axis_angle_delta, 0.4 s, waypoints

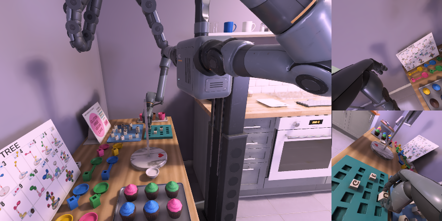R 260 -397 56, 1 0 -100, 50 86 1, 6, tips 17 30 123, 25 60 125, 6 45 64, -13 42 57. L 391 463 571, 0 0 -100, -100 0 0, 96, tips 17 13 122, 29 -106 123, 6 -107 125, -18 -107 121. Base. Camera 395 752 549, -21 -93 -31, -97 23 -3

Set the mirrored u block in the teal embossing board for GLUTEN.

right position: 0.0 0.1 -0.2; rotation: -0.11 -0.96 -0.25 0.2; gripper: 0.0; thumb: 0.3 1.2 -0.3; index: -0.1 -1.1 -0.4; middle: 0.0 0.0 0.0; ring: 0.0 -0.1 0.1
left position: 0.0 0.1 0.0
base: 0.0 0.0 0.0
